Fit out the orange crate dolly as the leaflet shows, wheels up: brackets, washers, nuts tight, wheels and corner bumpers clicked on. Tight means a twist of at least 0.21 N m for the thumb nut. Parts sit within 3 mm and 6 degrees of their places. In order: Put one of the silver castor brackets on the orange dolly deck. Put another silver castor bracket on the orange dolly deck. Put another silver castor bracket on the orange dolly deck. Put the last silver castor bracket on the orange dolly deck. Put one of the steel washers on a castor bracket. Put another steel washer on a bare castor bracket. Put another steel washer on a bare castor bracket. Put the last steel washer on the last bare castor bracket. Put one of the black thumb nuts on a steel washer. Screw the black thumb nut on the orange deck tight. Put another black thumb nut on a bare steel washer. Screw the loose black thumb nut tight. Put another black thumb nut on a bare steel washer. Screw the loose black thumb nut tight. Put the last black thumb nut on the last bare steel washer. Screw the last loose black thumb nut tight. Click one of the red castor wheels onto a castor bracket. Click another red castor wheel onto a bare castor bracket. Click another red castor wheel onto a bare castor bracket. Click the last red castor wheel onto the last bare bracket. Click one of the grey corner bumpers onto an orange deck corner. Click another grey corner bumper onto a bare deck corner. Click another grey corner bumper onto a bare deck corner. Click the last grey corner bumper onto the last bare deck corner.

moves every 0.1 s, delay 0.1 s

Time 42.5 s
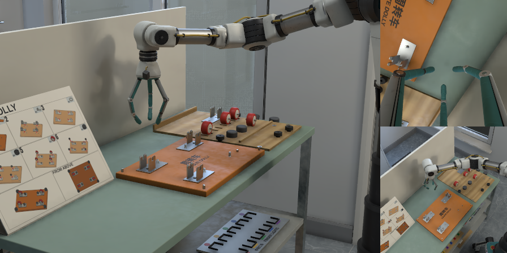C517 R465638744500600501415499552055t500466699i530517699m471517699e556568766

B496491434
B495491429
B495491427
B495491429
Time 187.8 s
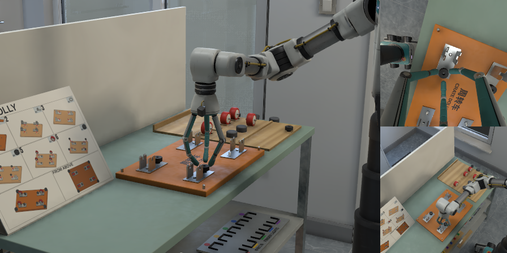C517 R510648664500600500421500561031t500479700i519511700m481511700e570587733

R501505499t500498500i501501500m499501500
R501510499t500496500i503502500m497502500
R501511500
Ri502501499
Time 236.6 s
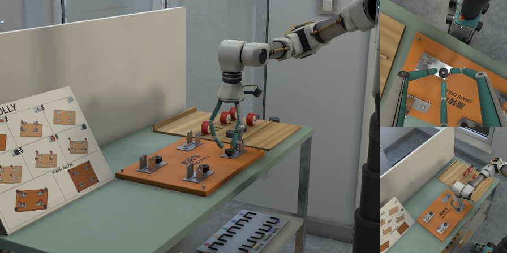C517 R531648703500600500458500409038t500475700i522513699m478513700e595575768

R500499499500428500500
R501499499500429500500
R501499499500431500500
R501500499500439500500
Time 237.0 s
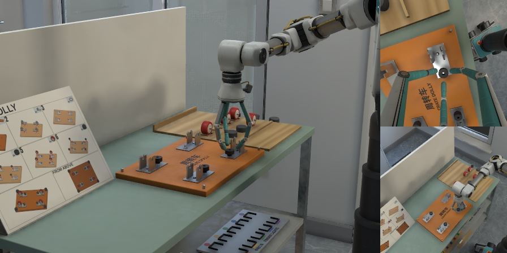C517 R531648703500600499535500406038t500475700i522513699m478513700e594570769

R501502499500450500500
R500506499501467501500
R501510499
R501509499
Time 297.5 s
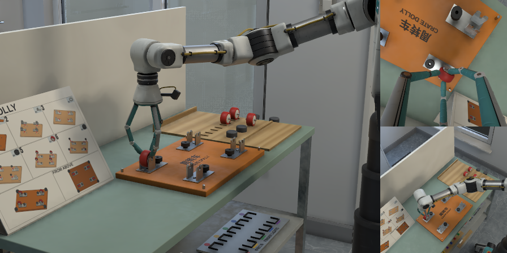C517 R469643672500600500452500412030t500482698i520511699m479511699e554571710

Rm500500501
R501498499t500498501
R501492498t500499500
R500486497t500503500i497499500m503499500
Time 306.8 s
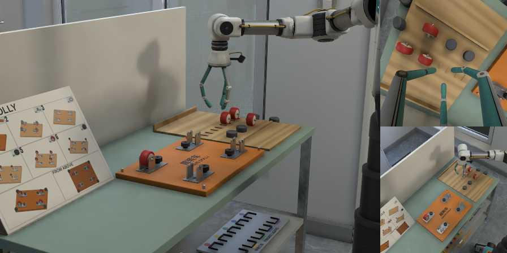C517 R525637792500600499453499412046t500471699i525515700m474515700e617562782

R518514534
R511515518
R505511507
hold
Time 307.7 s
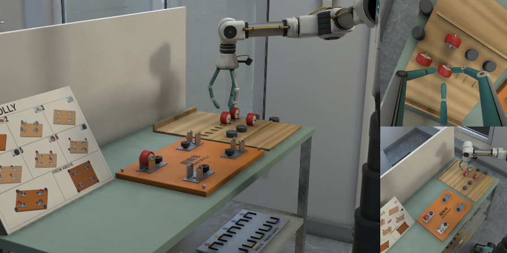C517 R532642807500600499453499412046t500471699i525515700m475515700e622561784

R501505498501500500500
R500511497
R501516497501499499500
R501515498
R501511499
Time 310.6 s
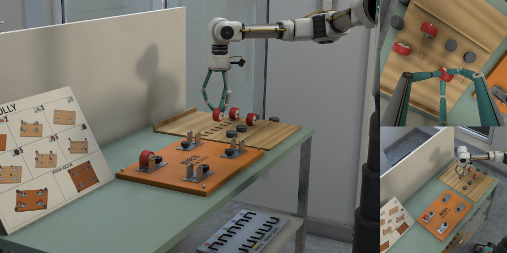C517 R523640786500600501454501411019t500488697i516507698m484507698e616564781

R471485429i477495492e468509486
R470484429m523495492e464509483
R471485429t500504499e463509481
R471485430
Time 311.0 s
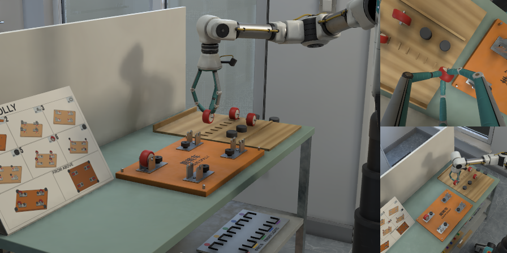C517 R514635763501600501454501411018t500488696i516508699m484507698e606567777

R472485431t500503499i477495492m523495492
R473487436499501501500m523496492
R480496450
R487504466t500502500i477496492
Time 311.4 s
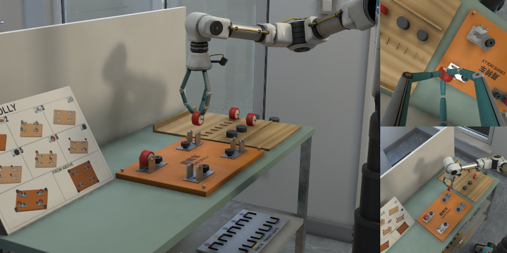C517 R505631742500600500454500411019t500488696i516508699m484508698e594570769

R494507482500500500500m523496492
hold
hold
Rt500501500i476497492m523497492
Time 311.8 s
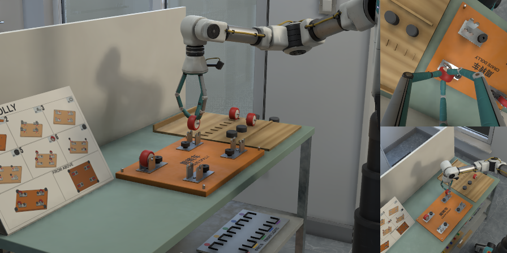C517 R503633736500600500453500412019t500488697i516508699m484508698e589572765

hold
hold
hold
R501505499t500500499i477497492m523498492
R501512499t500499500
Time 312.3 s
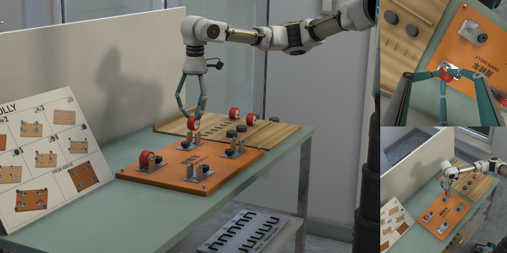C517 R503633736500600500453500412019t500488697i516508699m484508698e589572765

R502519499i478497492
R501522499
R502521498m522498493
R501517499
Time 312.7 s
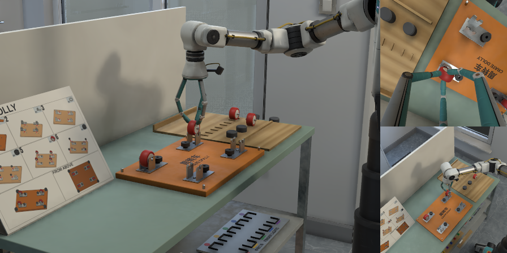C517 R503639736500600500453500412020t500487697i516508699m484508698e590574765

R501510499
R501505499i484496495m516497495
Ri494499498m506499498
Ri500501500m500501500
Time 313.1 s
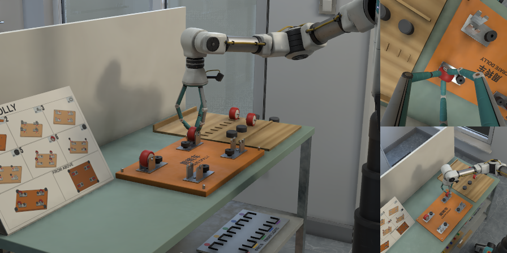C517 R503643736500600500453500412020t500487697i516508699m484508699e590576764

Rt500498500i501501500m499501500
Rt500497500i501501500m499501500
Rt500497500i502502500m498501500
Rt500497500i503502500m497502500
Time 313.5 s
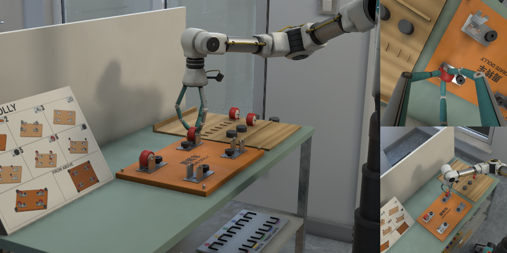C517 R503643736500600500453500412024t500485697i518509699m482509699e590576764

Ri502501500m498502500
Rt500495501i501501500
Rt500495502
R501497498t500495502i501501501m500501501
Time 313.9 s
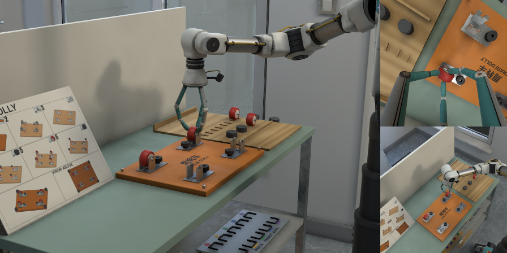C517 R503644736500600500453500412031t500481697i520511699m479511699e590576764

R500491498t500497501
R500485497t500501500i498500500m502500500
R499484495t500508500i493496500m506496500
R498487493t500511500i489494500m510494500
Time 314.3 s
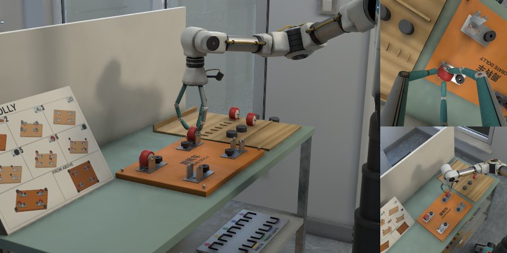C517 R503642736500600500453500412035t500476699i521512700m479512700e590575764

Rt500511500i490494500m510494500
Rt500502500i497498499m503498499
Rt500507498i491495497m509495497
Rt500499500i499500500m501500500
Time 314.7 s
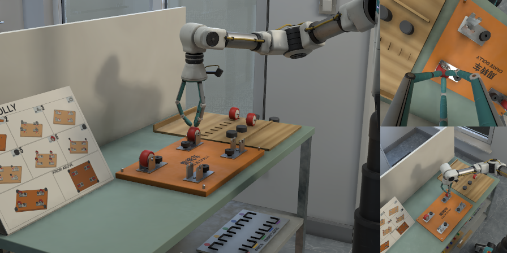C517 R502639734500600500453500412010t500489699i510506699m490506699e589574764

Rt500505498i494497498m506497498
Rt500499502i502501502m498501502
Rt500501500i498499500m502499500
Rt500506498i491495497m509495497
R501499498t500500501i501501501m499500501
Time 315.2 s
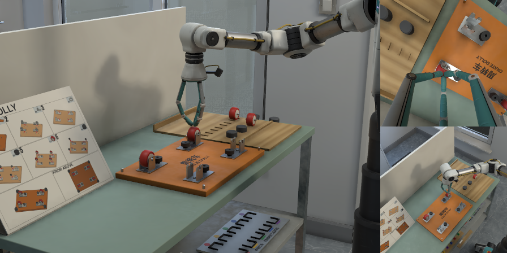C517 R502639734500600500453500412002t500492699i506503699m494504699e589574764

R501503498t500498501i503502501
R501509499
R501513499m499501500
R500516499
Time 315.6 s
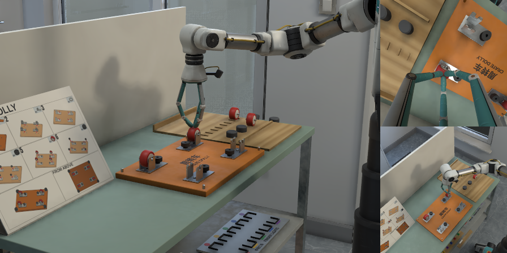C517 R502640734500600500453500412004t500491699i508504699m493504699e589575763

R501520499
R502524500
R502525500i500501501m499501501
R502523501500499499500t500506498i493497498m506497498
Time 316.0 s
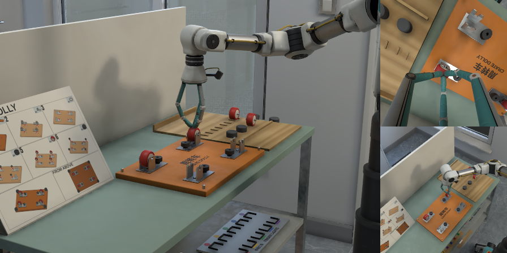C517 R502641734499600500453500412004t500491699i509504697m494503697e589575763

R502514501t500511496i487493496m513493495
R502504500t500513496i484492495m516491495
R502497499t500505498i494496498m506496498
R502492498t500492501i507505502m492504502
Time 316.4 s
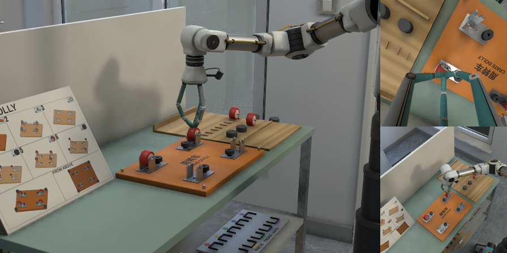C517 R502641734499600500454500411000t500493697i505502696m497502696e589576763

R502492498t500483502i516510503m483510503
R502492498t500483502m483510503
Ri510506502
hold
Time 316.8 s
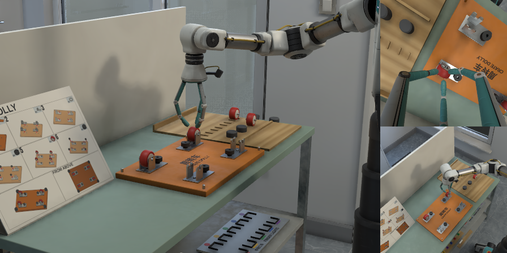C517 R502639734500600500454500411033t500476699i520511699m480511699e589575764

R502499500
R502501502
R503503503
R503505504
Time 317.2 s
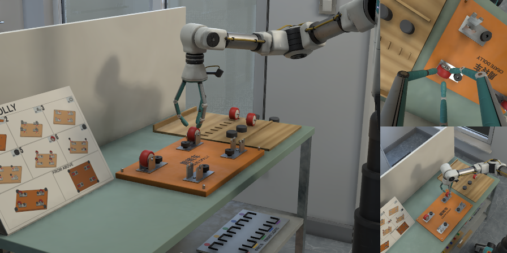C517 R502639735500600500454500411037t500475699i522512700m479512699e589575764

R503508502
R502510501
R502509499
hold
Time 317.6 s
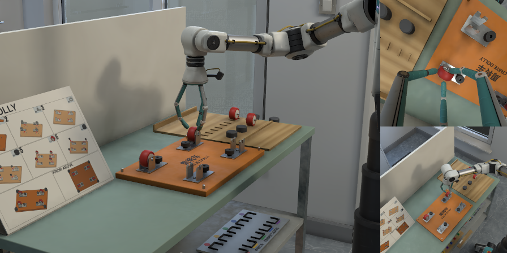C517 R503642736500600500454500411037t500475699i522512700m479512699e590576764

hold
hold
Rt500502500i497498500m502499500
Rt500504500i495497500m504498500
Rm504498500
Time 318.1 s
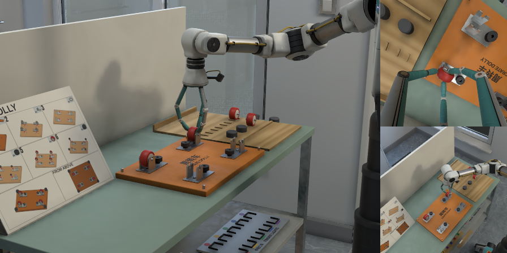C517 R503643736500600500454500411034t500476699i520511700m480512699e591576764

Rt500504500i496498500m504498500
Rt500504501m499500500
Rt500499500i498499499m502499499
Rt500503498i492496497m508496497
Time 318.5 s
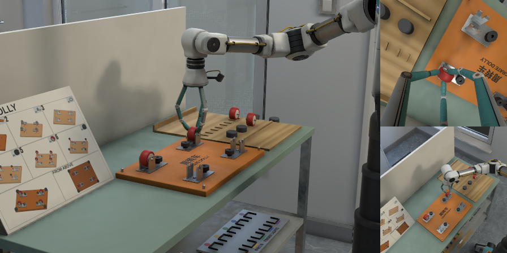C517 R503643736500600500454500411027t500481700i517510700m481511699e591576764

Rt500508497i486492495m514492496
Rt500513496i481489492m520489493
Ri481490493
hold
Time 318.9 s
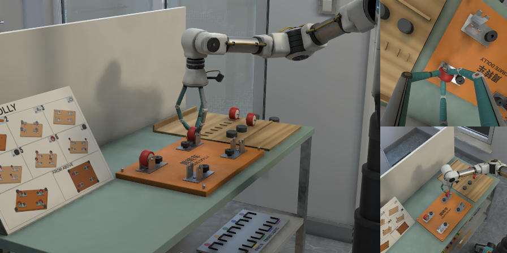C517 R503643736500600500454500411020t500486697i515507699m483508699e591576764

Rt500507498i480491493m519491493
hold
R501496500
R501495500m520491493
Rt500506498
R501495499500500500500i480491492
hold
Ri479492492
Rm521492492
Rt500504499
R501498499
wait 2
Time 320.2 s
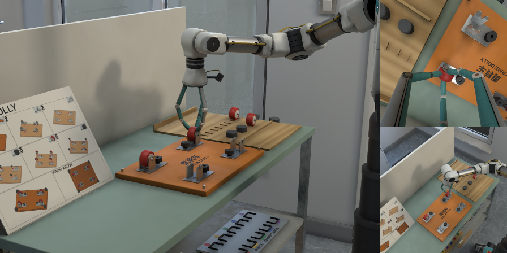C517 R503643736500600500454500411020t500488697i515508699m483509699e591576764

Rm522493492
R501499499i478493492
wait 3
Ri479493492m521493492
Rt500502500i490497497m510497497
Rt500499500i500500501m500500501
Ri501501500m499500500
Rt500498500i501501500m499501500
Rt500497500i501501499m499501499
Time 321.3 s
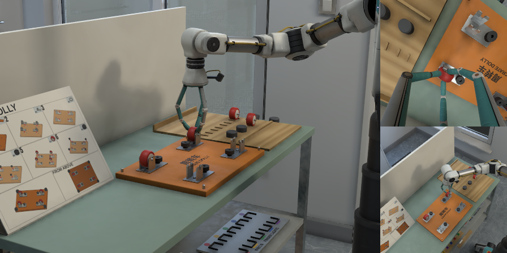C517 R503643736500600500454500411023t500487697i517509700m481510700e591576764

Rt500496500i502501499m498502499
Rt500492502i506504500m496503500
Rt500492502
Rt500493502
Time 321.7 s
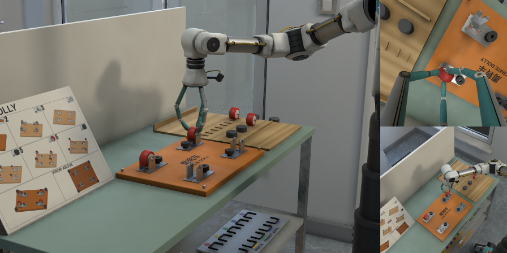C517 R503643736500600500454500411034t500479698i521512699m478512699e591576764

Rt500496501i501501500
R501490500
R503477502t500499500
R512471513t500497500i502502500m497502500
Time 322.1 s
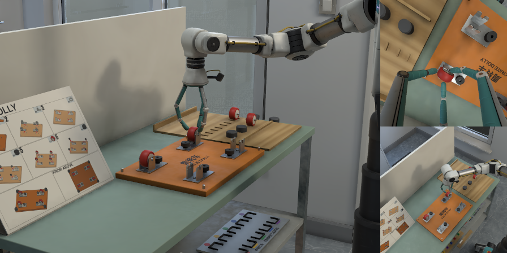C517 R503642736500600500454500411040t500474699i523513700m477513699e591576764

R525475528500499500500
R537483543
R546491553500498500500
R549495557500498500500
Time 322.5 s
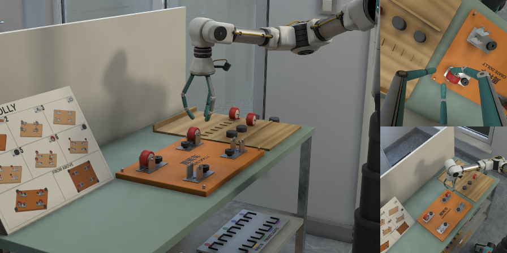C517 R510635745500600500455500411046t500471699i525515700m474515699e597572770

R551497558500498500500
R551498558500498500500
R551498558500498500500
R550498558500498500500
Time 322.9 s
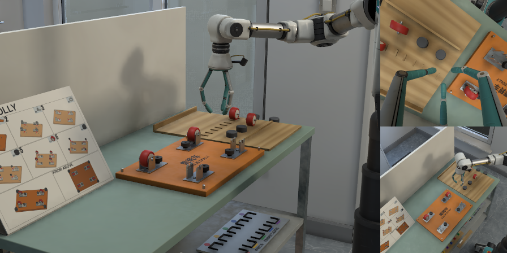C517 R528635767499600500457499410046t500471699i525515700m474515699e619565782

R550498558500498500500
R550498558501498500500
R551498558501498500500
R548501555501498500500
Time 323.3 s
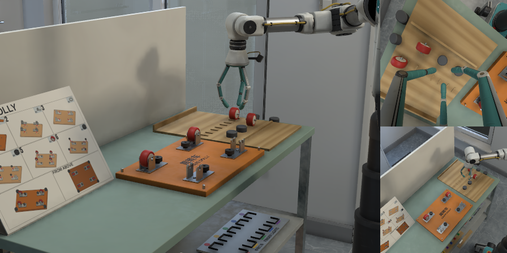C517 R541635784499600500459499409046t500471699i525515700m474515699e632558786

R544506551
R534514539500498500500
R522520524
R512519511
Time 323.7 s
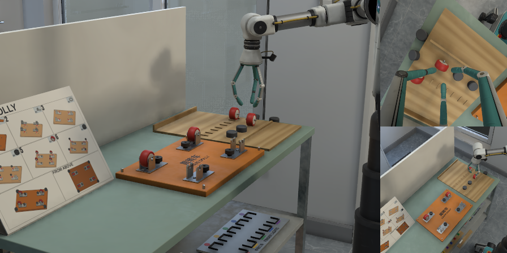C517 R555639801499600500461499408046t500471699i525515700m474515699e646549788

R505512503
hold
R501501499
hold
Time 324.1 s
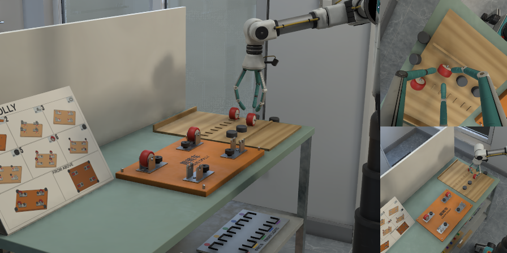C517 R556642802499600500461499408046t500471699i525515700m474515699e646549788

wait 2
R501499498
R501505498500501499500
R501511498
R501515499
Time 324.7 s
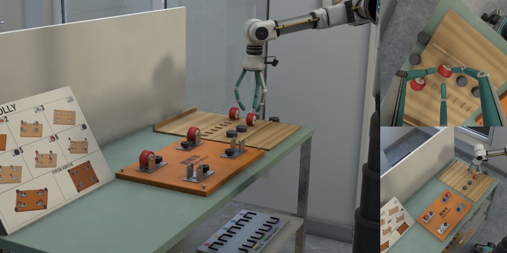C517 R556643802499600500461500408046t500471699i525515700m474515699e646550788

R501515499
R501510499
R501505498501500500500
hold
